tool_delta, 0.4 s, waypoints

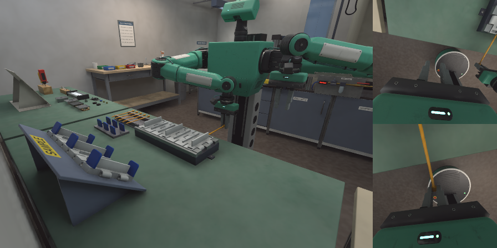R 193 365 872, 0 100 0, -74 0 67, 10. L 356 200 670, 0 100 0, -76 -1 65, 26. Base. Camera 409, 0 38 93, 100 0 0

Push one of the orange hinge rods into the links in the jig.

R579499501500500500490 L500500500 B500500500
